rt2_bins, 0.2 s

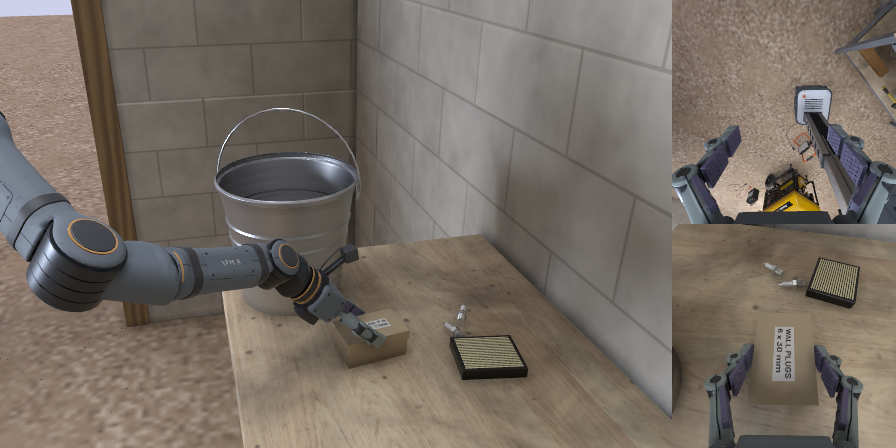R 484 -627 53, 58 -43 -69, -59 -81 0, 77. L 402 337 469, 0 0 -100, 0 -100 0, 106. Camera -332 -1066 682, 77 48 -42, 52 -85 0

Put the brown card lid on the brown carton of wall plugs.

0 128 128 128 128 128 128 18 128 128 128 128 128 128 0
